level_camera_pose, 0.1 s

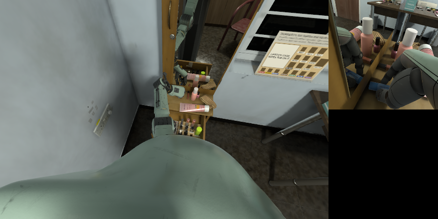R 114 846 662, 8 90 42, 98 0 -18, 0, tips 20 48 148, 20 83 150, 8 52 80, -13 49 71. Base. Camera 1005, 0 86 51, 100 0 0
R528712415508590542598500482000t500500500i500500500m500500500r500500500 B500500500

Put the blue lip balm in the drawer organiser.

R528711415505590542599500488001t500504499i500496499m500501498r500501499
